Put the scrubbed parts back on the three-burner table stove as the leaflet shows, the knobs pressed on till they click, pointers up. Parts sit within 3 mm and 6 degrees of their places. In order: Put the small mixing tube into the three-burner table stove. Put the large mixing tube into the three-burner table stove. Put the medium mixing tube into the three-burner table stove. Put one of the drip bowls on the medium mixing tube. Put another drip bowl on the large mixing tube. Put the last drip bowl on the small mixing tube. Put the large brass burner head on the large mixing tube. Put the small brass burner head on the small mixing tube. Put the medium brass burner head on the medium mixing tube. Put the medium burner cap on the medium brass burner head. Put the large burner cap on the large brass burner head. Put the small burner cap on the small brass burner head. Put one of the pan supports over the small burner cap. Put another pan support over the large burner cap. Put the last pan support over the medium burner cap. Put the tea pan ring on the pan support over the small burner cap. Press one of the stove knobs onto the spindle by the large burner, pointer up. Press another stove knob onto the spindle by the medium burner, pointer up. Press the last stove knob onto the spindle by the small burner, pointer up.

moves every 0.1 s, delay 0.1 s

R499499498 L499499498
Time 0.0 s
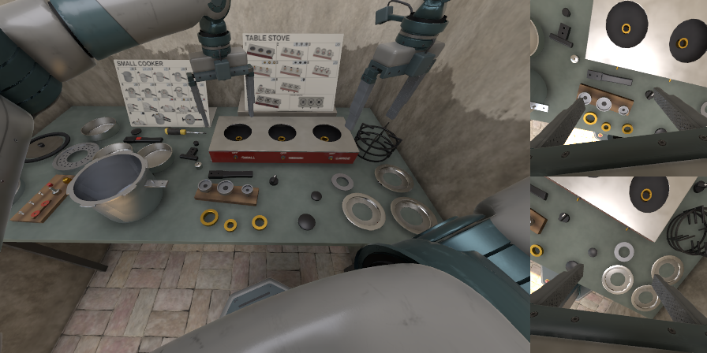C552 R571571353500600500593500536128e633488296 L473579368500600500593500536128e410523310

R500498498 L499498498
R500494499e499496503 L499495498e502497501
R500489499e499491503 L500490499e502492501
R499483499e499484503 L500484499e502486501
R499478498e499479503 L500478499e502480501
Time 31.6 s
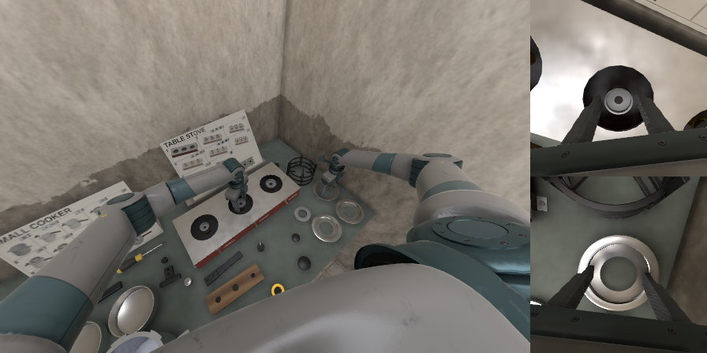C552 R586709391500600499578500563090e621593328 L470694358500600500536500593062e412604299

R493434497 L487461483
R484429494 L475462469
R474431491 L464470455
R458444487 L456479445e440493471
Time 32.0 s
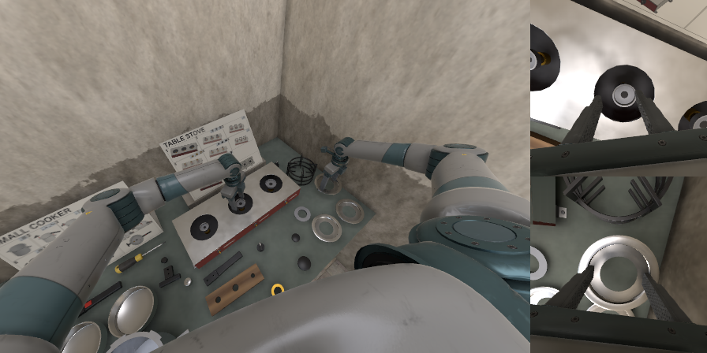C552 R583690390500600500578500563090e627583327 L465683353500600501536500593062e399600296

R444460484 L453485440e439494465
R434477480 L452488438e441494461
R428489479 L452490437e443494457
R426496478 L451490437e445493454
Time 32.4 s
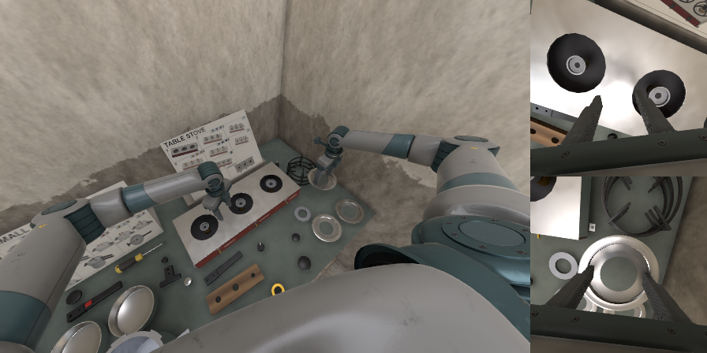C552 R567678386500600500578500563090e624582331 L452679335500600501536499593062e381598284

R425498478 L451490437e447492451
R425500478 L451490436e450490449
R425501478 L451491436e451488445
R424502478 L452491436e454485443
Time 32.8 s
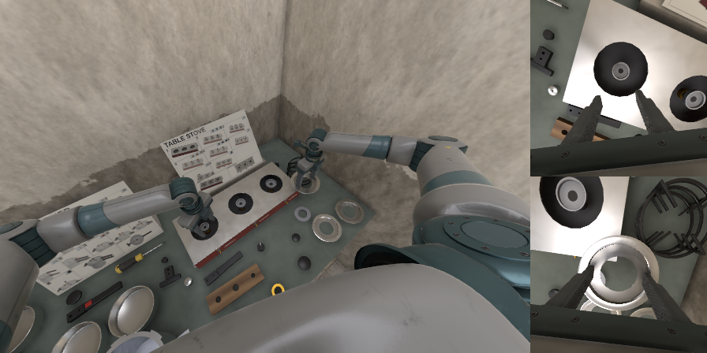C552 R544678379500600500578500563090e613588338 L437676316500600501536499593062e364595268

R424503478 L452491437
R425503478 L452490438
R425504478 L452490438
R425504478e439519517 L452490437
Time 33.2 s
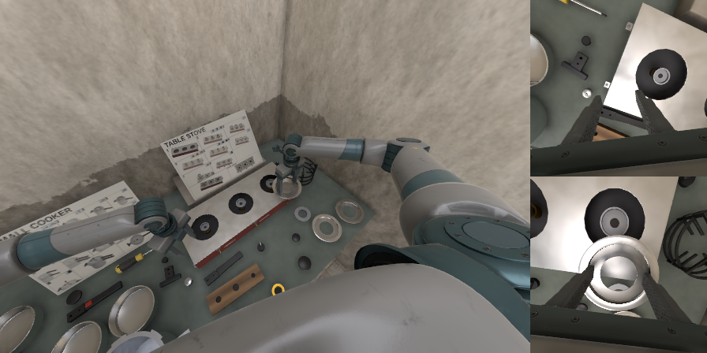C552 R521680373501600499578500563090e597595344 L423673297500600501536499593062e351590248

R425504478e437517515 L453490437
R426503478 L453490438
R426504478 L453489438
R426505478 L453489438
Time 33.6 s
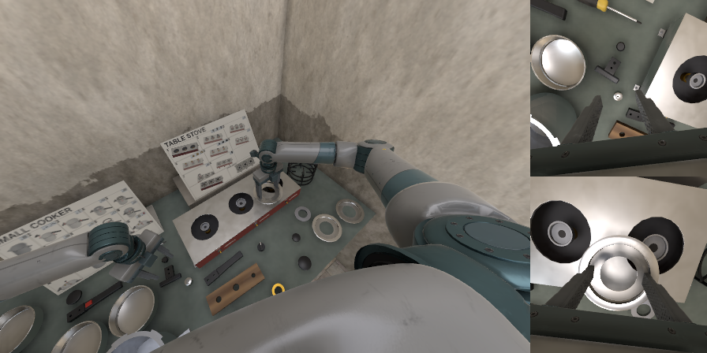C552 R498681366501600499578500563090e577601348 L408670278500600501536499593062e342581224

R428505479 L454489439
R437508481 L460491447
R451510485 L467492456
R470509491 L480494471
